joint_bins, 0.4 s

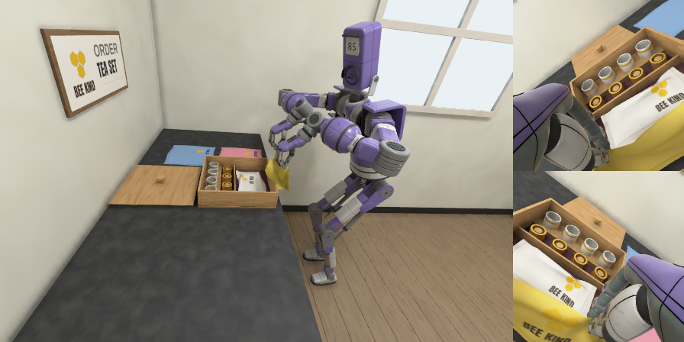R joints 116 15 -86 115 52 -99 95, 464 56 185, 0 0 -100, 100 0 0, 0, tips 14 42 123, 21 54 125, 3 52 125, -13 48 122. L joints 103 72 -71 132 58 -78 61, 465 236 186, -1 0 -100, -100 0 1, 0, tips 15 -42 123, 21 -54 125, 4 -53 124, -13 -49 122. Torso joints 408. Base. Camera 715 1122 648, -13 -86 -49, -99 10 10

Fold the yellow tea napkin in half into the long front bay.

122 129 116 109 117 149 119 0 128 128 128 128 128 128 128 128 128 128 128 128 116 117 121 108 111 142 125 0 128 128 128 128 128 128 128 128 128 128 128 128 127 128 128 128
